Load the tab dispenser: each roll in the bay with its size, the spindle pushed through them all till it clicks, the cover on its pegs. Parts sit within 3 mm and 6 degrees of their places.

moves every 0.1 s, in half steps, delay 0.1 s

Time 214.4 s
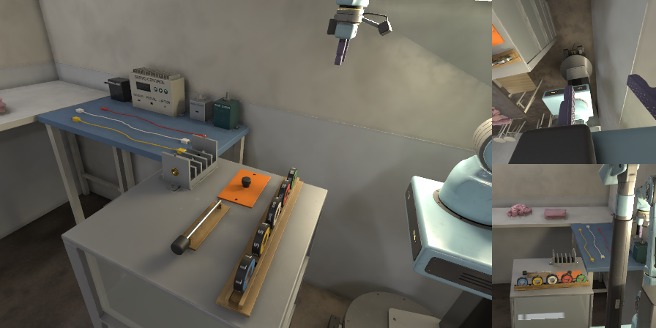C530 R567527434500600500543500590072e630454387

hold
B505500500
B515500500
B523500500
B521500500
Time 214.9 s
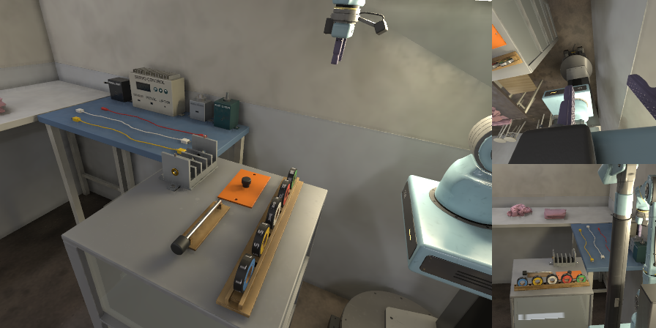C530 R563527435500600500543500590072e628454388

B511500500
hold
hold
hold
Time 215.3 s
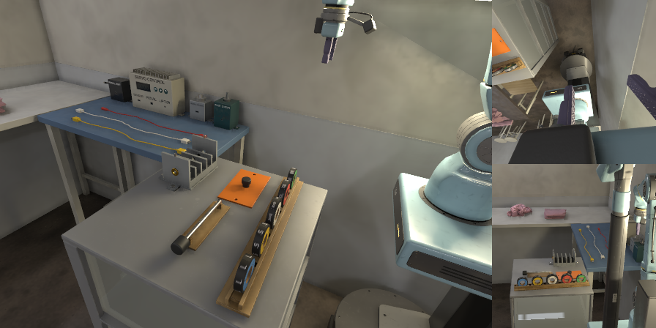C530 R559527437500600500543500590072e622454391

hold
hold
R495506488500500500483
R488516473
R478530450
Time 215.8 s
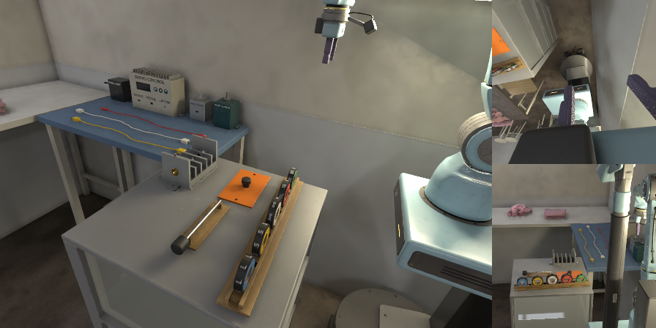C530 R559527436500600500543500590072e623454390

R470542430500498500500
R465550415
R462556405500498500500
R460556399500498500500
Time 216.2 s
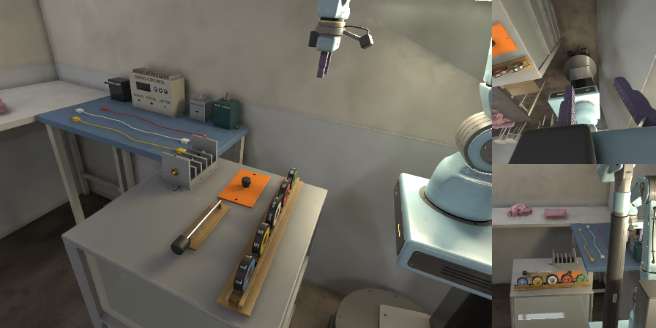C530 R553536422500600500542500591055e620454388

R458554401500498500500
R458554403
R460556405500498500500
R460556401
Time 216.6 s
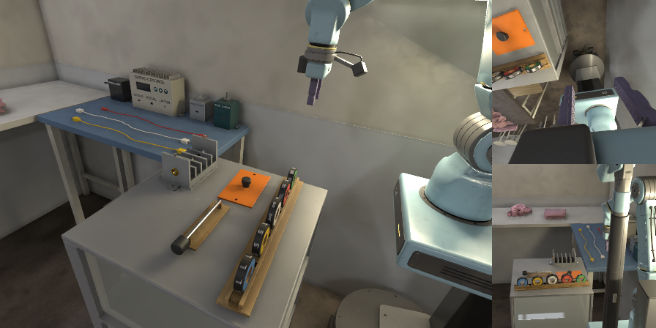C530 R544548401500600500541500591055e613456385

R458554403500498500500
R461550409
R465548417498498502500
R472544432
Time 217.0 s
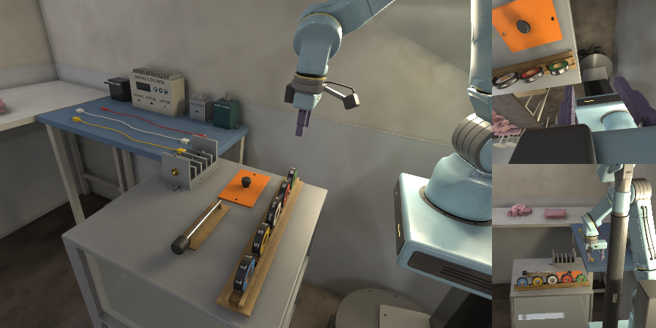C530 R535560380501600501540499592055e601460381

R480538451500498500500
R490528475
R495522490
R500512498
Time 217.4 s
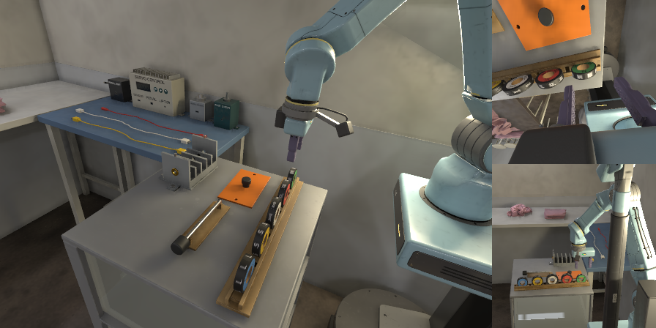C530 R531568369500600500539500592055e592464377

hold
hold
hold
hold
R504510496
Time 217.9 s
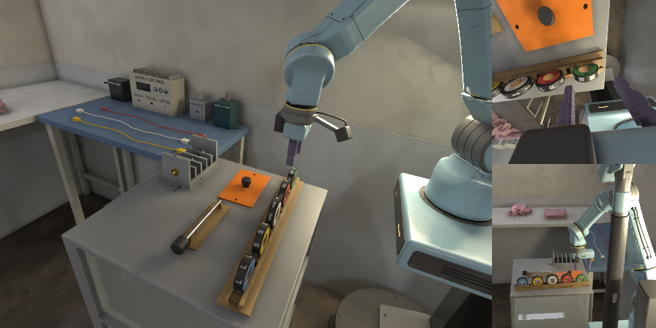C530 R531570369500600500539500592055e591465377

R507522493
R506536496
R502542498
R500534500
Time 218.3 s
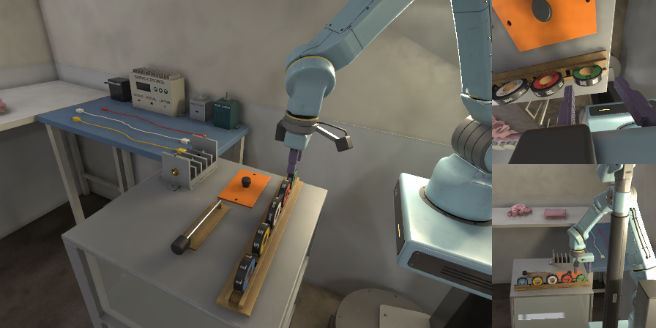C530 R532575368500600500539500592055e589466376

R500522500
R500510500
hold
hold
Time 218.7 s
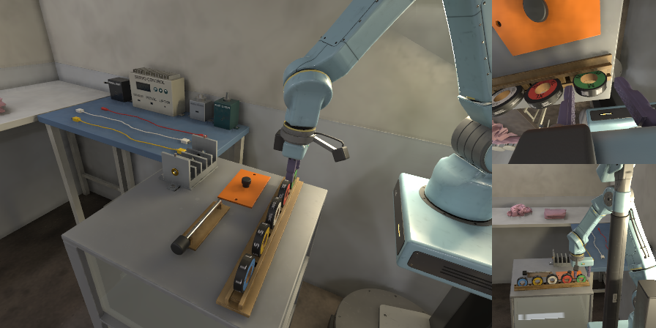C530 R532579368500600500539500592055e586468376

R500500500500500500485
R500500500
hold
hold
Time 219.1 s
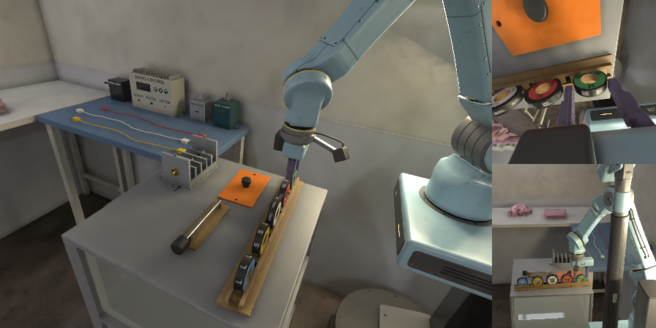C530 R532579368500600500539500592045e586468376

hold
hold
R500500500500500500495
hold
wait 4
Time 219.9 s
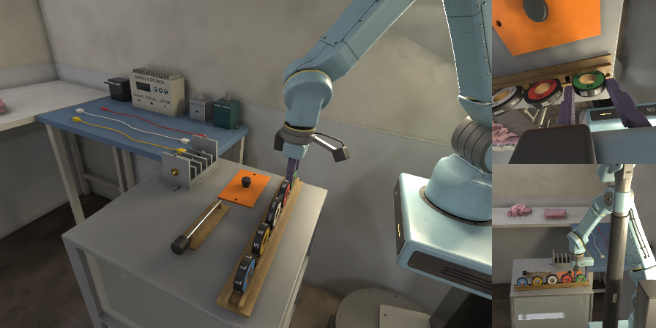C530 R532579368500600500539500592044e586468376

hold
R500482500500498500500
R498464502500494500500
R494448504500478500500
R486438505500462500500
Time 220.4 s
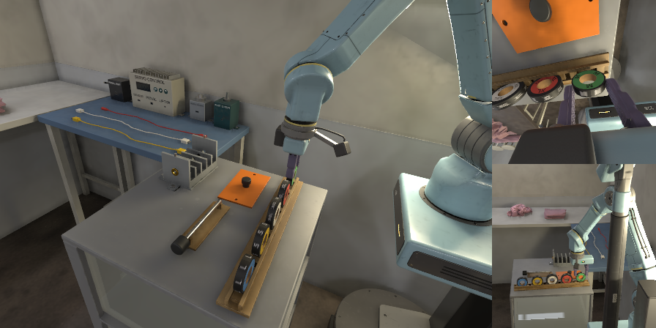C530 R532576368500600500537500593044e588467376

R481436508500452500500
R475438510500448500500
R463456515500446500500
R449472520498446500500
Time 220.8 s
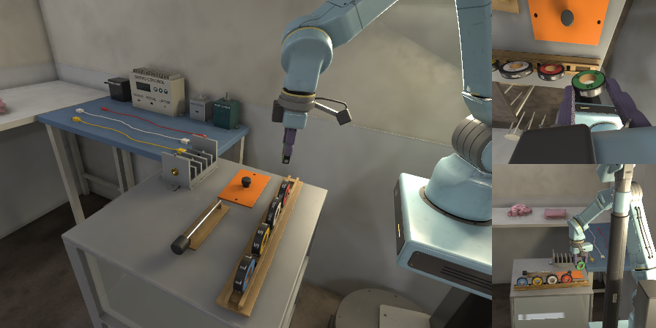C530 R528562370500600500504500600044e593464380

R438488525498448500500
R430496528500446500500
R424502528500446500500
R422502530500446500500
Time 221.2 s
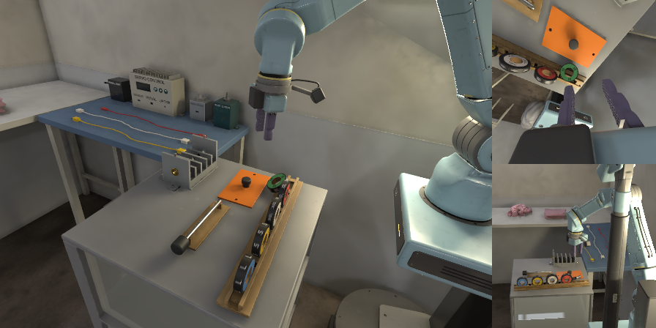C530 R515558375500600500465500594039e586468385

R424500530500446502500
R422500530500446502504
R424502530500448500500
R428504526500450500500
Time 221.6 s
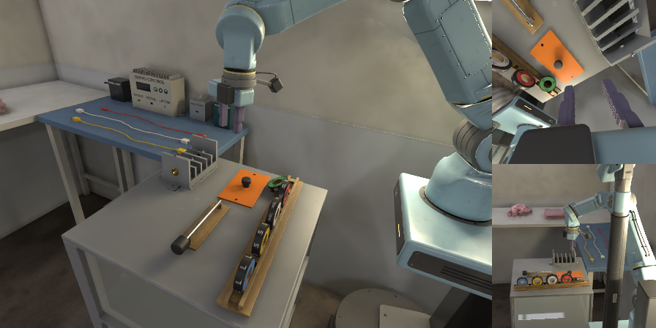C530 R498558381500600500430500572039e574479391

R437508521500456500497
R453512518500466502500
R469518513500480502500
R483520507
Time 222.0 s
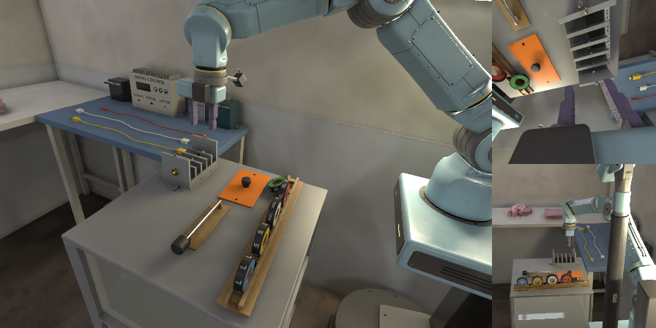C530 R485560386500600500411500546040e564490393

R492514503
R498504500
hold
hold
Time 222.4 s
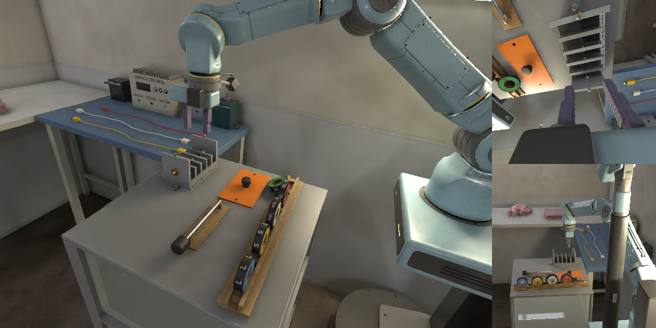C530 R483563387500600500410500543040e562493394

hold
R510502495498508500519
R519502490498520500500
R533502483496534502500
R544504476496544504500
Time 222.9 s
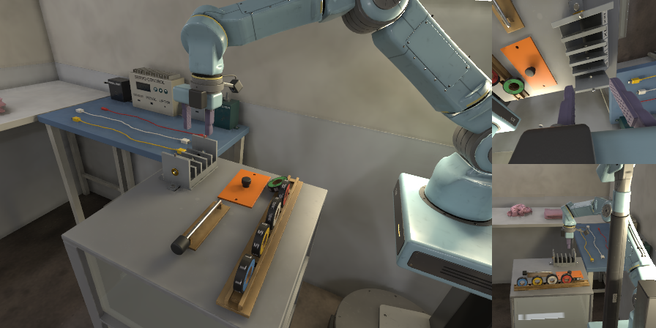C530 R485563386500600499413500550055e563491394

R550506474496548504500
R550506474494550504500
R552508474494550504500
R552508474496550506500
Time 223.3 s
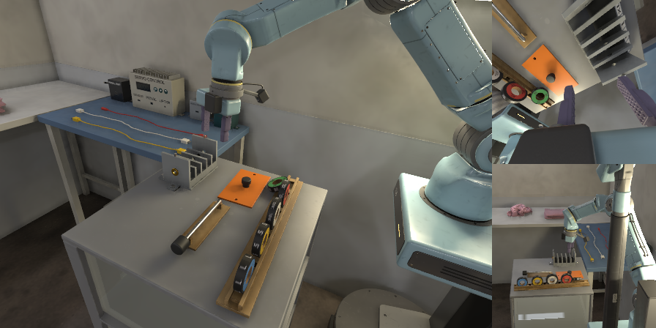C530 R495564381496600497435500576059e572481392

R550508474498550506500
R550508472496552504500
R552506474496552506500
R550506476498550506500
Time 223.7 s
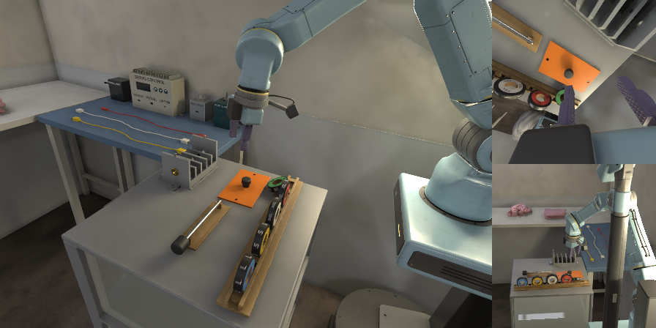C530 R506566375490599497469500595059e580473386

R552504474500548506500
R550506474500548506500
R548508476500550506500
R544514478500550506500
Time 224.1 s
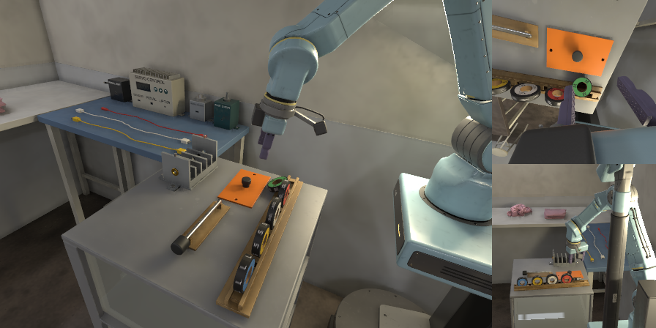C530 R517567369484599501506500600059e589466378

R537526483500536504500
R525536488500520502500
R512538495500510500500
R504528498
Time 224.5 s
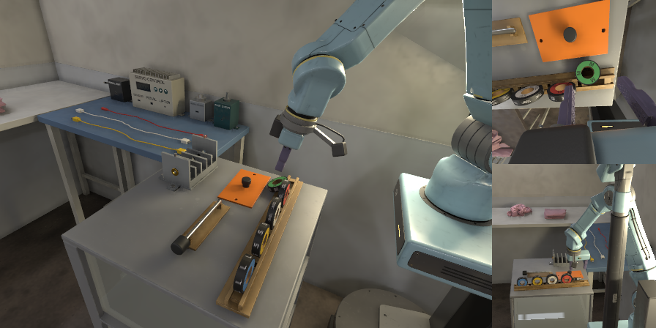C530 R525573366482598506532500595059e592465371

R502514500
R500506500
hold
hold
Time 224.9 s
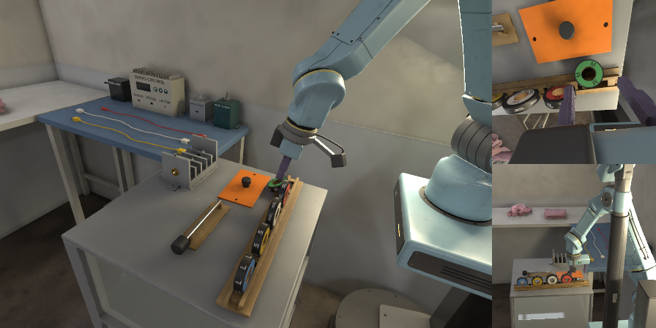C530 R526577365482598506534500594059e589466370

hold
R498512500500502500500
R494526500500506500500
R494536502500506500500
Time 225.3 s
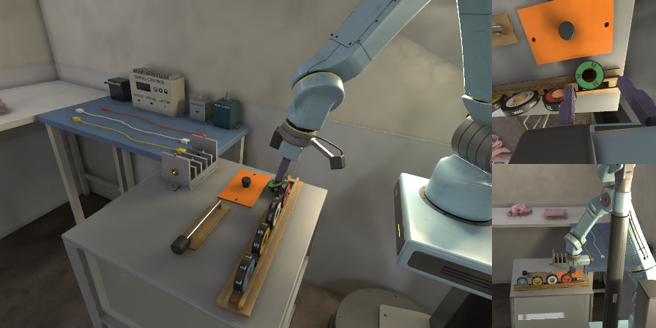C530 R525578365482598506535500594059e589467370

R496534504500504500500
R498528502
R498522500
R498512500
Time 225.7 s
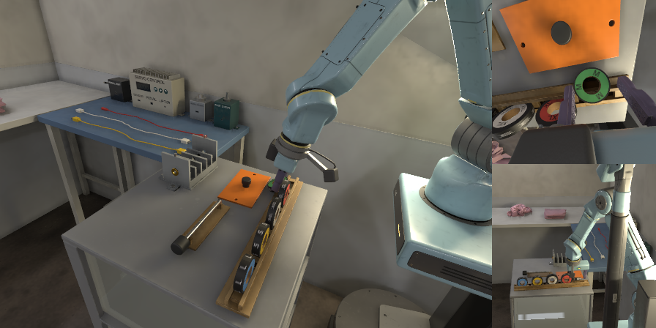C530 R524585366482598507537500593059e584470368

hold
hold
R500500500500502500485
hold
hold
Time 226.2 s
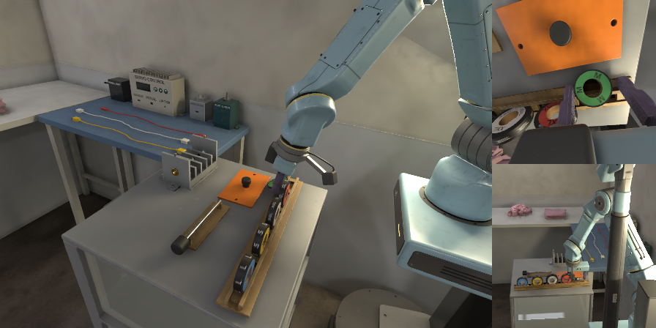C530 R524586366482598507538500592057e582471368

hold
hold
hold
R500500500500500500494
hold
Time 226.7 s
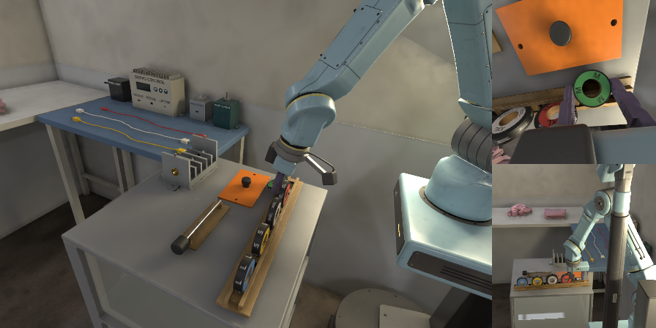C530 R524586366482598507538500592048e582471368

hold
R496482500
R492466501500500496500
R488458497494498480500
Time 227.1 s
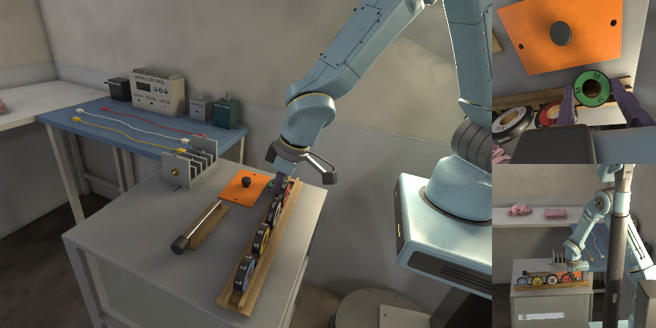C530 R524585366482598507538500592048e583471368

R483458489487498465500
R478466478483498457500
R475476464480496455500
R472490452478496454500
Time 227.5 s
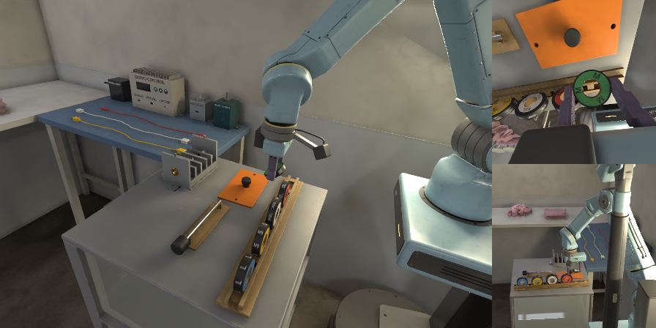C530 R520576364504600499537499593048e580472374

R470500446480498451500
R470504446482498451500
R469506444480498451500
R472506450482498455500
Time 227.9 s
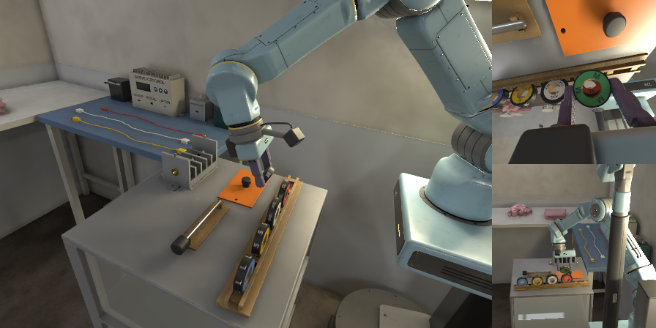C530 R514575353538592486535499594048e564488375

R474504454485498459500e434608497
R476506456485498461500e440614499
R477516464487498467500e449614490
R481526469490498473500
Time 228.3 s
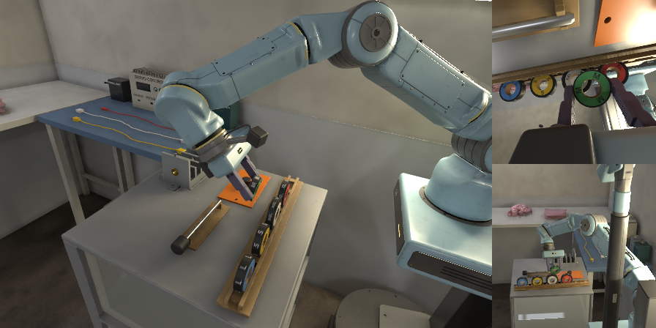C530 R508575343564574477534500594048e550510374

R490528479495500484500
R497526492
R500514498
R500506500
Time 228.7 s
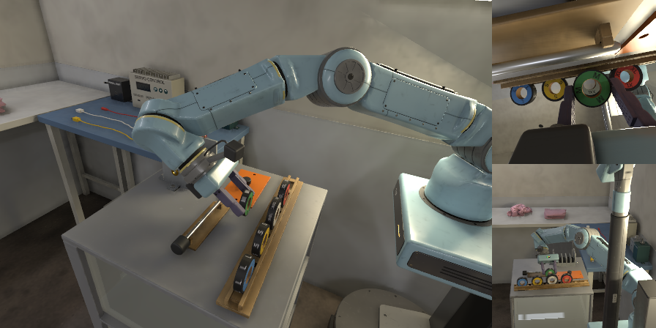C530 R506580339572564474533500594048e545525371

hold
hold
hold
R500508500
R500516500
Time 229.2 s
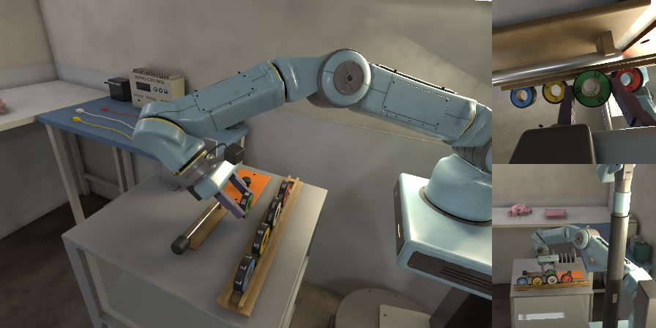C530 R506581339572564475533500594048e545525371

R500518500
R500514500
R498508500
R498504500500500500515
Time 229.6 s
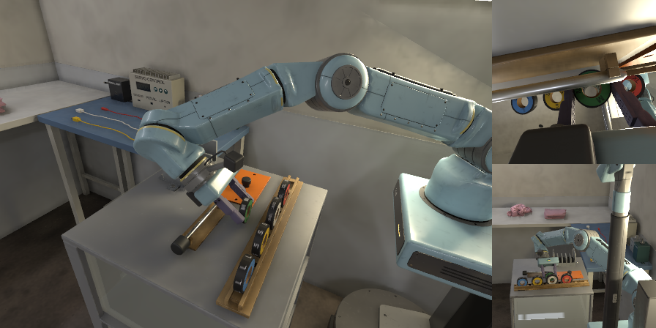C530 R506584339572564474533500594048e544527371

R500502500498500500508
hold
hold
hold
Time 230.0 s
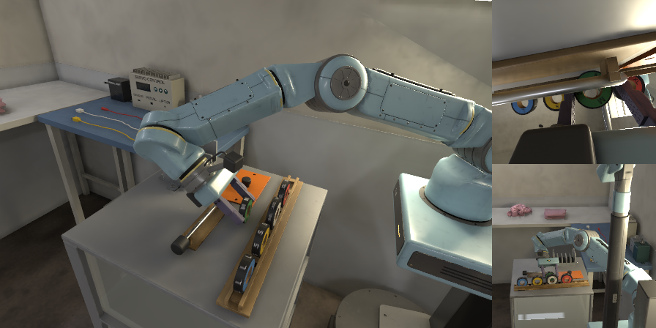C530 R506584339573564474533500594056e544528371

hold
R498498498505500510500
R498496496508500519500
R500490496511500531500e525422486
R498490498513500539500e537406481
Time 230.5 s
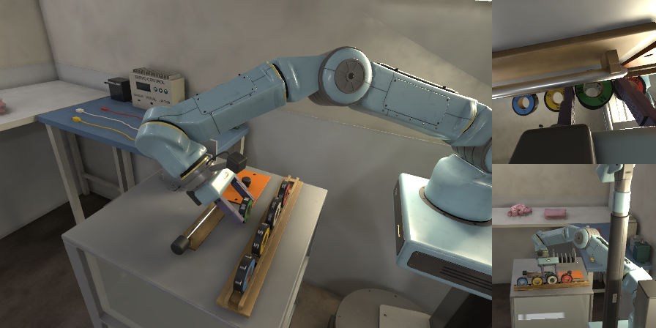C530 R506584338568569476533500594056e546523371

R498486498516500547500
R496486502518500549500
R496484502518500549500
R496484500518500549500
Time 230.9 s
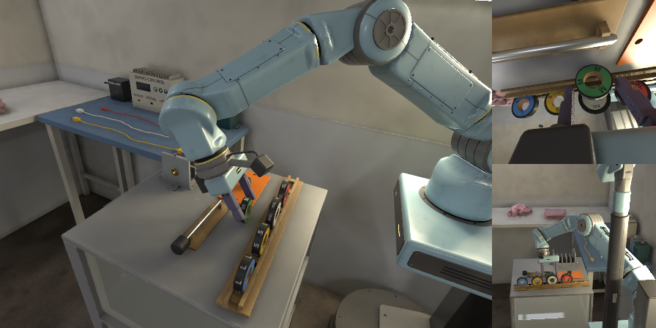C530 R505582338542589485533500594056e555502367

R498484500516500545500
R498482500515500541500
R498486500513500533500
R498490500508500521500
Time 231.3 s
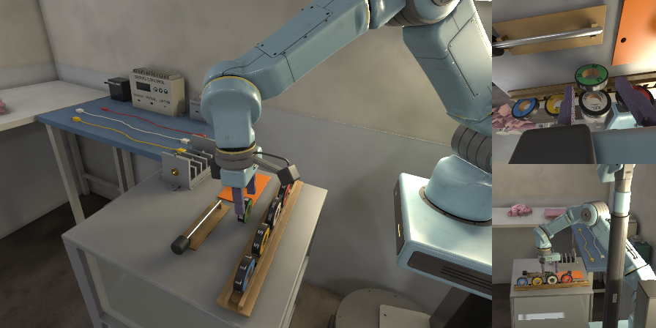C530 R505578338510599496533500594056e567487363

R498496500503500510500
hold
hold
hold
hold
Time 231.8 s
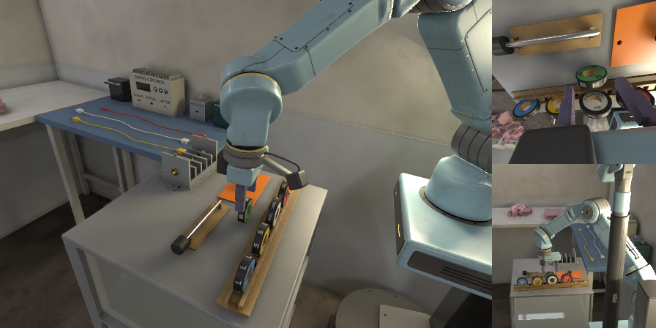C530 R505577338500600500533500594056e570483361

R500508506
R503516510
R503518508
R502516502
R500512500
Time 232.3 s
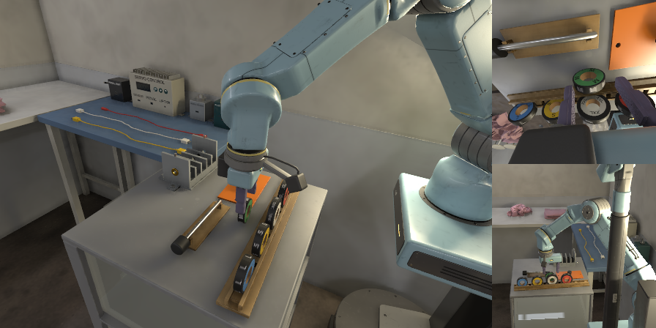C530 R505579340500600499533500594056e570484362

hold
R500500500
R502500500500500500484
hold
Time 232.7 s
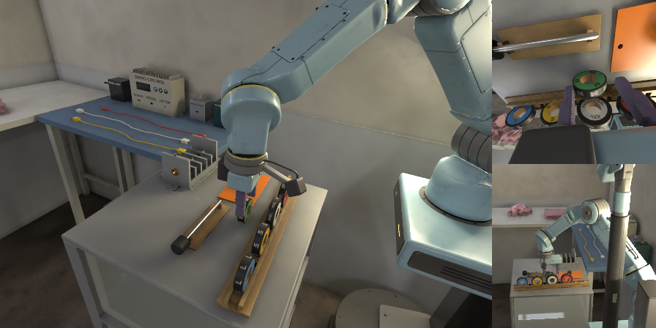C530 R505581340500600500533500594056e569484362

R500500500
hold
hold
hold
R500500500500500500494
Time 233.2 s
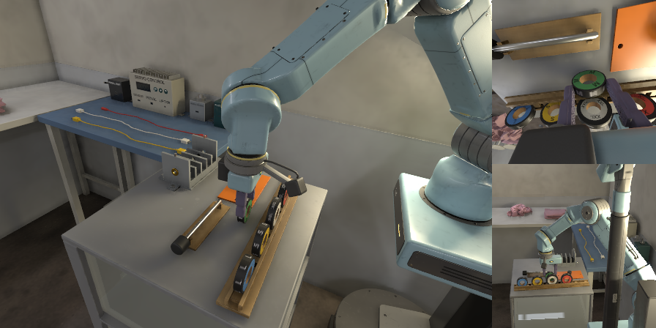C530 R505581340500600500533500594045e569484362

hold
hold
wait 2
R500482500500498500500
R498464500500494500500
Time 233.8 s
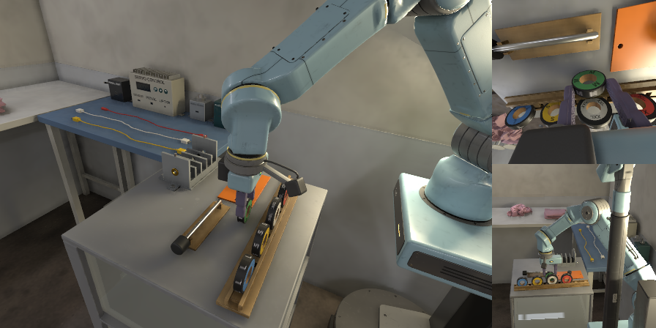C530 R505581340500600500533500594044e569484362

R494448502500480500500
R491436507500464500500
R489430513500454500500
R485434519500450500500
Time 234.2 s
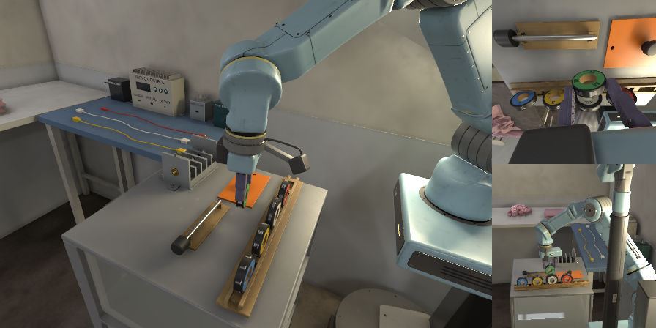C530 R504570340500600500519500598044e572481364

R480448532500448500500
R476468546500448500500
R471482565500448500500
R468494575500448500500
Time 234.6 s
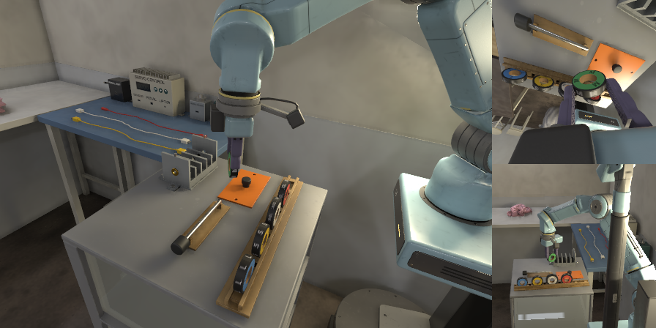C530 R500559347500600500480500598044e573479371

R468498581500448500500
R468500577500448500500
R468500579500446500500
R466500579500448502500
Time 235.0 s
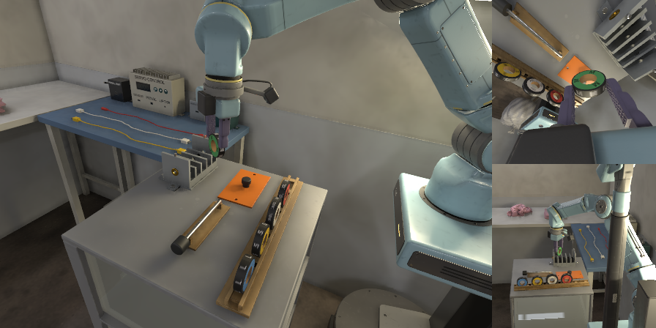C530 R493558363501600500444500583044e569483381

R470500577500450502500
R472504575500452500500
R473510562500458500500
R478516546500468500500
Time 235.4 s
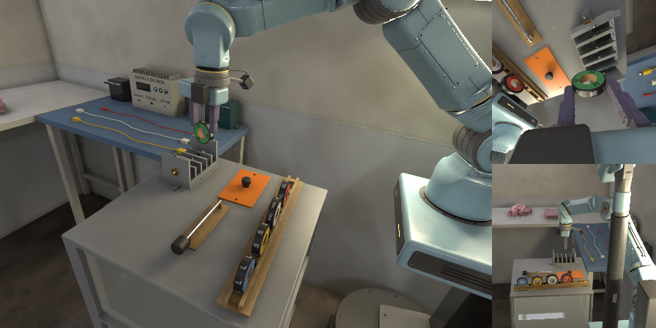C530 R487558380500600500417500556044e565488390

R484520527500482500500
R489520513
R494512504
hold
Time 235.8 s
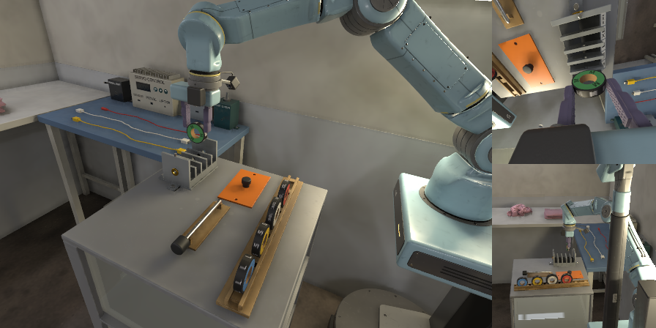C530 R483562387500600500410500543044e562493394

hold
hold
hold
R500516500
R500532500
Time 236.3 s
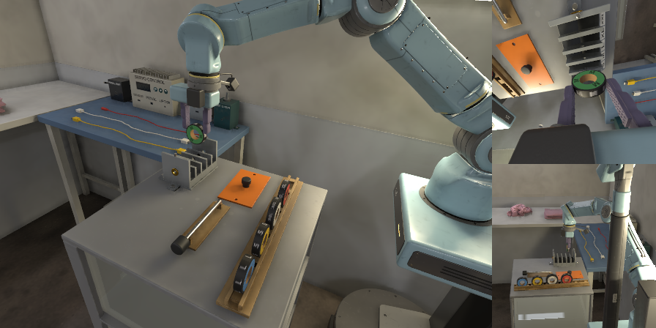C530 R483563387500600500410500543044e562493394

R500544500
R502548500
R502544500
R500538500
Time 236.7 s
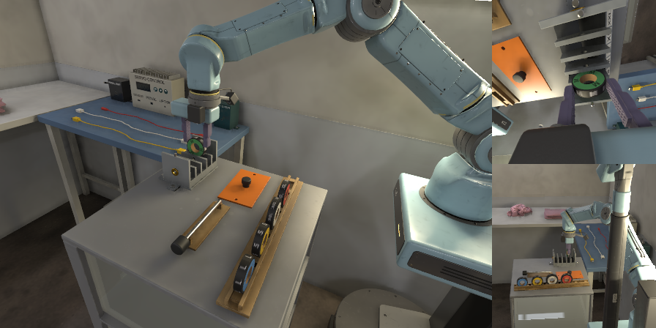C530 R483573387501600500410501543044e560496395

R500528500
R500520502
R500510502
R500502500500500502514
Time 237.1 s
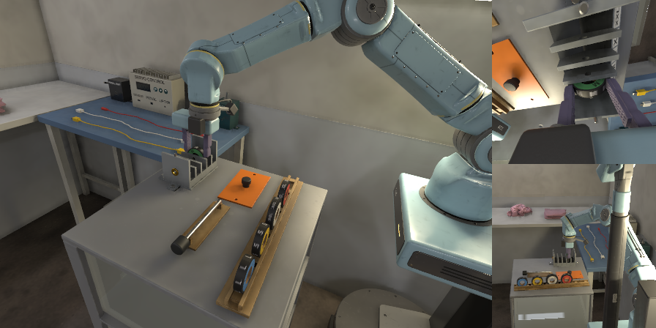C530 R483578387500600500410500543044e559498395

R500500500500500502509
R500498500500500500500
R500500500
hold
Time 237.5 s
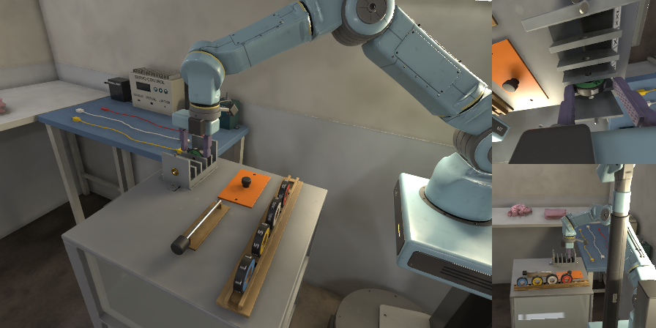C530 R483578387500600500410500543054e559498396

hold
R500482500
R502460500500504500500
R510444495500520500500
R519442486500538500510
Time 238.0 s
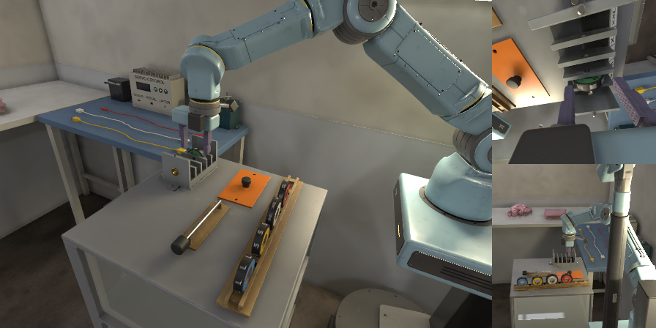C530 R483574388500600500410500544054e560496395

R532458475500548500500
R543478464500552500500
R551492456500554500500
R554498451500554500500
